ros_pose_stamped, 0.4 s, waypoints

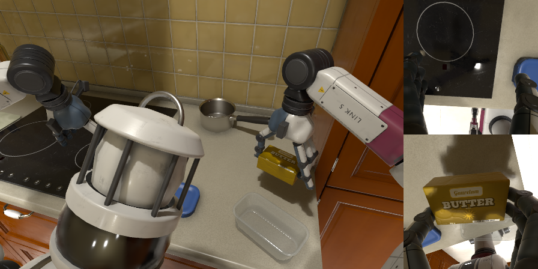R 631 -199 1022, -8 4 -100, -41 -91 0, 95, tips 0 -59 145, 23 53 147, 0 53 147, -23 84 143. L 559 290 1040, 30 0 -95, 0 -100 0, 126, tips 0 76 145, 23 -74 147, 0 -74 147, -23 -74 147. Camera 166 -148 1436, 76 24 -60, 29 -96 -2
right_pose: {position: {x: 0.6311, y: -0.1992, z: 1.0220}, orientation: {x: -0.977, y: 0.208, z: 0.043, w: 0.011}}
right_gripper: {position: 0.0946}
right_thumb: {thumb_x: 0.0000, thumb_y: -0.0589, thumb_z: 0.1453}
right_index: {index_x: 0.0230, index_y: 0.0533, index_z: 0.1469}
right_middle: {middle_x: 0.0000, middle_y: 0.0535, middle_z: 0.1467}
right_ring: {ring_x: -0.0230, ring_y: 0.0839, ring_z: 0.1432}
left_pose: {position: {x: 0.5594, y: 0.2898, z: 1.0401}, orientation: {x: -0.989, y: -0.001, z: -0.150, w: 0.001}}
left_gripper: {position: 0.1261}
left_thumb: {thumb_x: 0.0000, thumb_y: 0.0757, thumb_z: 0.1449}
left_index: {index_x: 0.0230, index_y: -0.0741, index_z: 0.1465}
left_middle: {middle_x: 0.0000, middle_y: -0.0741, middle_z: 0.1465}
left_ring: {ring_x: -0.0230, ring_y: -0.0741, ring_z: 0.1465}

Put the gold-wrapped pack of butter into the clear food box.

right_pose: {position: {x: 0.4924, y: -0.1874, z: 1.0196}, orientation: {x: -0.967, y: 0.251, z: 0.035, w: 0.010}}
right_gripper: {position: 0.0795}
right_thumb: {thumb_x: 0.0000, thumb_y: -0.0416, thumb_z: 0.1466}
right_index: {index_x: 0.0230, index_y: 0.0397, index_z: 0.1470}
right_middle: {middle_x: 0.0000, middle_y: 0.0377, middle_z: 0.1468}
right_ring: {ring_x: -0.0230, ring_y: 0.0885, ring_z: 0.1394}
left_pose: {position: {x: 0.5592, y: 0.2899, z: 1.0404}, orientation: {x: -0.989, y: -0.001, z: -0.151, w: 0.001}}
